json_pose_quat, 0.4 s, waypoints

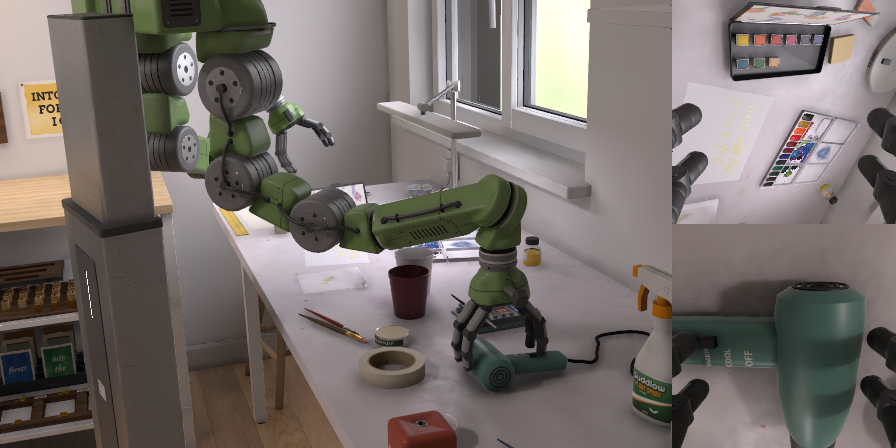R 340 -572 48, 2 -1 -100, -96 26 -2, 112, tips 18 -65 146, 18 63 147, -18 63 147, -18 -63 147. L 516 380 209, 43 -27 -86, 89 -4 45, 109, tips 19 63 147, 18 -62 147, -18 -63 146, -18 63 147. Base. Camera -527 -1574 649, 48 84 -27, 86 -51 -5
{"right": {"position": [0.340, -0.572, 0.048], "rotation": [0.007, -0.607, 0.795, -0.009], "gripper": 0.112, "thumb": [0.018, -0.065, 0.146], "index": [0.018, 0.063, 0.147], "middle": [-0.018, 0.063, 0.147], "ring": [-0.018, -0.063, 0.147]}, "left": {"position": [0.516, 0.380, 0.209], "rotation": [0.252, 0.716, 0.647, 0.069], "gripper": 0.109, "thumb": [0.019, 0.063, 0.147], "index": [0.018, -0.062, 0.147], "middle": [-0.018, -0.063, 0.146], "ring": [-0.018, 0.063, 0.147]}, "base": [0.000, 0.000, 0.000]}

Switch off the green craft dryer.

{"right": {"position": [0.334, -0.571, 0.048], "rotation": [0.004, -0.607, 0.795, -0.002], "gripper": 0.091, "thumb": [0.019, -0.053, 0.148], "index": [0.018, 0.045, 0.148], "middle": [-0.018, 0.043, 0.147], "ring": [-0.018, -0.043, 0.147]}, "left": {"thumb": [0.019, 0.063, 0.146], "index": [0.018, -0.063, 0.147]}}
